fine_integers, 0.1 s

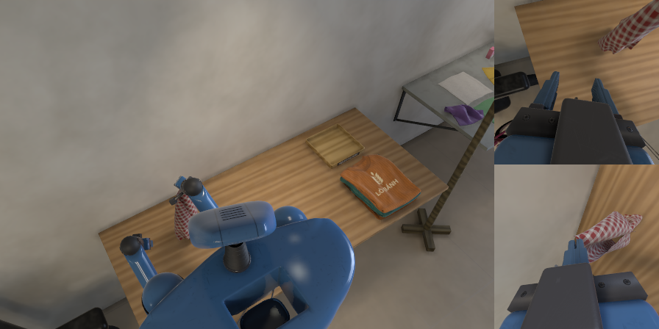R 663 -66 1241, 67 1 -74, -65 -47 -59, 2. L 555 196 1132, 45 -22 -87, -42 -91 1, 60. Base. Camera -476 238 2741, 56 -32 -77, -52 -85 -3
66264,-6564,124087,-22607,13453,-8589,191,55454,19555,113152,28581,-6250,7603,6035,0,0,0

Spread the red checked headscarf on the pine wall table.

65278,-7377,128036,-21145,13670,-9149,440,53762,19382,113372,27658,-7156,8367,6035,3,0,0
